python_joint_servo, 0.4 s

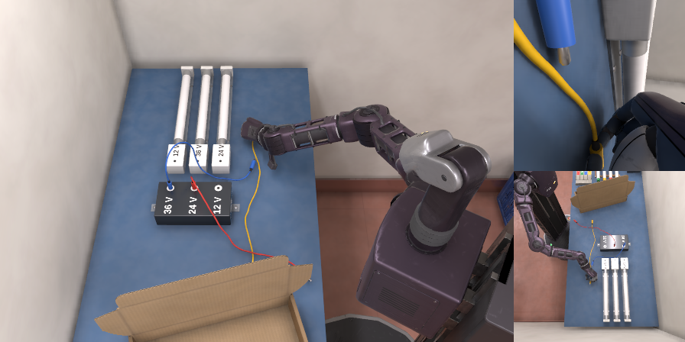R joints 53 46 -79 71 5 -50 33, 607 -377 3, 17 -71 -68, 97 24 0, 2, tips 15 27 90, 15 47 92, 6 37 55, -8 34 50, -18 34 45. Torso joints 654. Base. Camera 74 487 1211, 31 -50 -81, -86 -51 -1
arm.servo_j([0.920, 0.800, -1.371, 1.238, 0.088, -0.881, 0.574])
arm.gripper.move(0.002)
arm.move_thumb(0.015, 0.027, 0.090)
arm.move_index(0.015, 0.047, 0.092)
arm.move_middle(0.006, 0.037, 0.055)
arm.move_ring(-0.008, 0.034, 0.050)
arm.move_little(-0.018, 0.034, 0.045)
torso.move(0.654)
base.move(0.000, 0.000, 0.000)

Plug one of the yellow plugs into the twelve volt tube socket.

arm.servo_j([0.953, 0.845, -1.359, 1.325, 0.138, -0.935, 0.524])
arm.gripper.move(0.000)
arm.move_thumb(0.015, 0.035, 0.086)
arm.move_index(0.017, 0.037, 0.087)
arm.move_middle(0.006, 0.037, 0.053)
arm.move_ring(-0.008, 0.035, 0.047)
arm.move_little(-0.018, 0.035, 0.043)
